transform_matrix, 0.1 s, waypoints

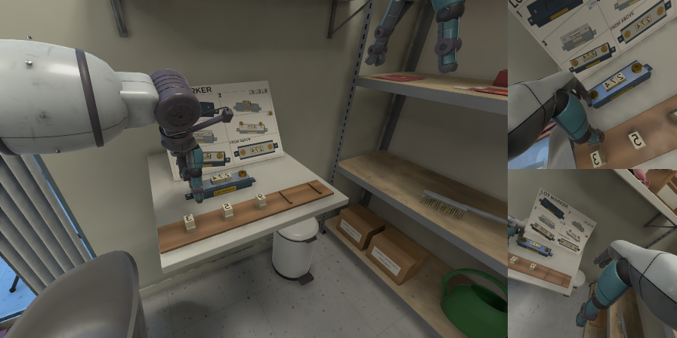R 593 -407 372, 0 0 -100, 100 0 0, 119, tips 21 -14 152, 30 130 154, 6 130 155. L 756 -16 63, -21 -3 -98, -97 -14 21, 49, tips 21 -10 153, 22 -105 154, 9 -54 92. Camera 266 -27 396, 82 -26 -51, -30 -96 0
right matrix: 0.001 1.000 0.001 0.593 1.000 -0.001 0.000 -0.407 0.000 0.001 -1.000 0.372; gripper: 0.119; thumb: 0.021 -0.014 0.152; index: 0.030 0.130 0.154; middle: 0.006 0.130 0.155
left matrix: 0.143 -0.967 -0.212 0.756 -0.990 -0.141 -0.027 -0.016 -0.004 0.213 -0.977 0.063; gripper: 0.049; thumb: 0.021 -0.010 0.153; index: 0.022 -0.105 0.154; middle: 0.009 -0.054 0.092

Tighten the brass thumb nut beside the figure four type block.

right matrix: 0.001 1.000 0.001 0.593 1.000 -0.001 0.000 -0.406 0.000 0.001 -1.000 0.371
left matrix: 0.138 -0.968 -0.209 0.760 -0.990 -0.135 -0.026 -0.016 -0.003 0.211 -0.978 0.063; gripper: 0.051; thumb: 0.022 -0.010 0.154; index: 0.022 -0.109 0.154; middle: 0.009 -0.054 0.093
